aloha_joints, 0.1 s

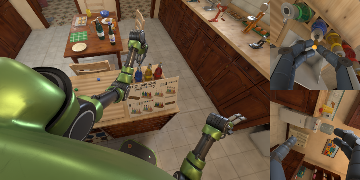R joints 9 -7 121 -34 -92 20, 513 -438 249, 64 -73 -24, 42 7 91, 80, tips 0 -49 145, 12 47 146, -12 48 146. L joints 7 38 86 14 -94 159, 684 276 293, -11 3 -99, 94 -32 -12, 2, tips 0 11 146, 12 -11 148, -12 -6 145. Torso joints 743. Base. Camera 96 30 885, 47 24 -85, 45 -89 0
[0.125, 0.662, 1.509, 0.246, -1.636, 2.773, 0.02, 0.000, 0.011, 0.146, 0.012, -0.011, 0.148, -0.012, -0.006, 0.145, 0.154, -0.118, 2.119, -0.600, -1.604, 0.347, 0.63, 0.000, -0.049, 0.145, 0.012, 0.047, 0.146, -0.012, 0.048, 0.146, 0.743, 0.000, 0.000, 0.000]

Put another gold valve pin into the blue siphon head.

[0.136, 0.667, 1.479, 0.254, -1.622, 2.761, 0.00, 0.000, 0.008, 0.145, 0.012, -0.004, 0.145, -0.012, -0.006, 0.145, 0.154, -0.118, 2.119, -0.599, -1.604, 0.347, 0.64, 0.000, -0.050, 0.145, 0.012, 0.048, 0.146, -0.012, 0.049, 0.146, 0.743, 0.000, 0.000, 0.000]
